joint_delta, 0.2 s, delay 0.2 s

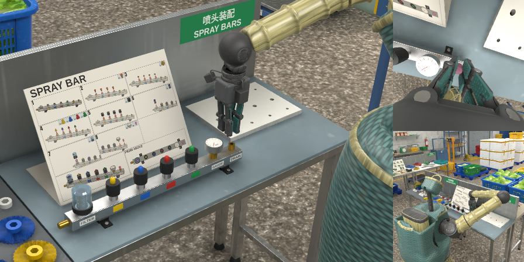R joints 128 38 59 121 -67 -71 79, 604 -95 109, 0 0 -100, -14 -99 0, 13. Torso joints 506. Base. Camera -344 1092 1050, 56 -63 -54, -72 -69 4

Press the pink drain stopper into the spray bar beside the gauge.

R505498495522496512520494 B500500500
